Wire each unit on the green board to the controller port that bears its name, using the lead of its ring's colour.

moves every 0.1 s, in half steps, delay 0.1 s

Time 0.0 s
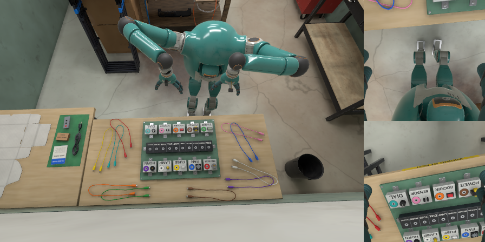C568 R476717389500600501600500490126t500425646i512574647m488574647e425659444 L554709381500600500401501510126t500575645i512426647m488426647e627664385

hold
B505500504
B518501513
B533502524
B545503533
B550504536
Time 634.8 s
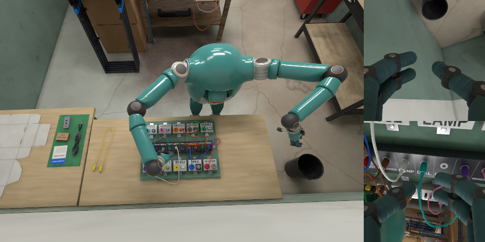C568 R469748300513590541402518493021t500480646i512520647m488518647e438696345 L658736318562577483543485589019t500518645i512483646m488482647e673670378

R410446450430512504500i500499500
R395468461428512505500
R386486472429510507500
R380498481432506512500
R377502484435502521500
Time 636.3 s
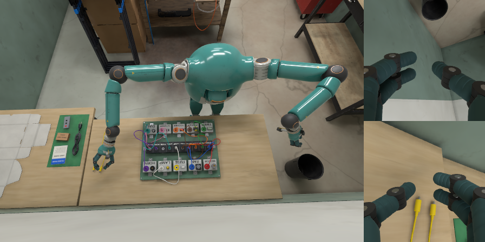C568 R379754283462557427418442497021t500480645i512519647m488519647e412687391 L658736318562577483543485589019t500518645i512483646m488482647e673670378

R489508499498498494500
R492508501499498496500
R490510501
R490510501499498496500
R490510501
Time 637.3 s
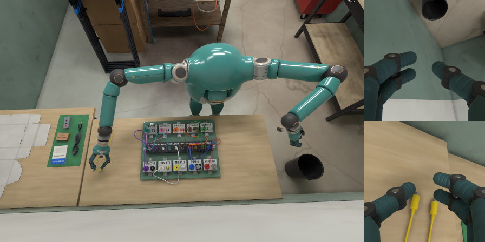C568 R371762284472558423413451494021t500480645i512519647m488519647e412690388 L658736318562577483543485589019t500518645i512483646m488482647e673670378

R488506502499498498500e511486475
R484514503498496494500e511494469
R482530504499496492500e508510468
R487544504500496494500e502526474
R494544502e499530484
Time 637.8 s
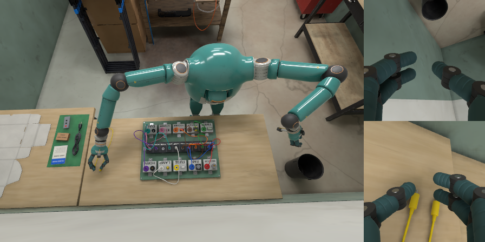C568 R367767284478558422411455492021t500480645i512519647m488519647e414689380 L658736318562577483543485589019t500518645i512483646m488482647e673670378

R499528503499500498500e497520492
R501512502e499508503
Re499502503
hold
R500502500
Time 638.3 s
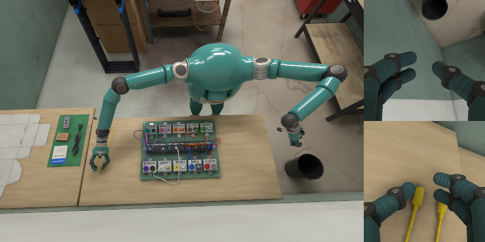C568 R367772285479558421410456492021t500480645i512519647m488519647e414693379 L658736318562577483543485589019t500518645i512483646m488482647e673670378

R499516503500502500500
R496532508
R494538508500502500500
R497534505
R501528502
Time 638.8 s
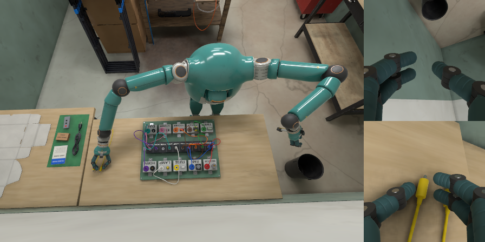C568 R366779286478558422410457493021t500481645i512519647m488519647e414697378 L658736318562577483543485589019t500518645i512483646m488482647e672670378

R499526503t500498501
R497526503t500502502i500495500m500494500
R494524502
R492522503t500500503i500495500m500494500
Rt500494503i500495500m500499500
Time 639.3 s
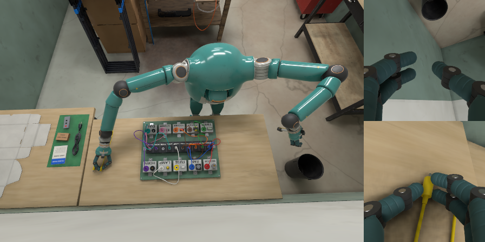C568 R367780285479557421410457493007t500491643i512515647m488516647e414699377 L658737318562577483543485589019t500518645i512483646m488482647e673670378

Ri500495500m500499499
Ri500495500
Ri500495500
Ri500495500
Rt500495503i500497500
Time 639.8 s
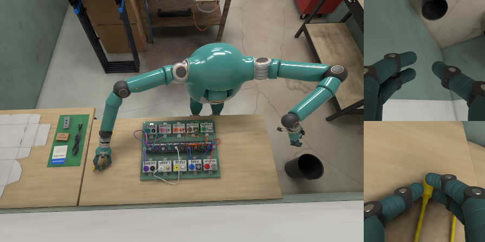C568 R367780285478557421410457493004t500491643i512508647m488516647e414700377 L658736318562577483543485589019t500518645i512483646m488482647e672670378

Rt500502500i500495498m500493498
Rt500510496i500490495m500486495
Rt500517491i500485491m500480491
R495508504t500514493i500488493
R495486504504502501500t500514493i500489494m500479491
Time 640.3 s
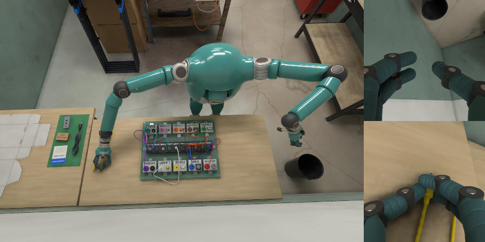C568 R367781285478557421410456493000t500494642i512500643m488516647e414700376 L658736318562577483543485589019t500518645i512483646m488482647e672670378

R495464504
R498446501t500513494i500491496m500480492
R503454501t500507497i500496498m500485494
R502476499t500502499i500501500m500489496
Rt500503499i500500499
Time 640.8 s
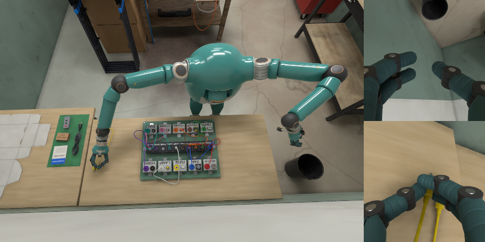C568 R366771286477558422410456493000t500494643i512500644m488515647e414693380 L658736318562577483543485589019t500518645i512483646m488482647e672670378

Ri500499499
hold
R504494501
R515476501504502501500
R521464499507506502500
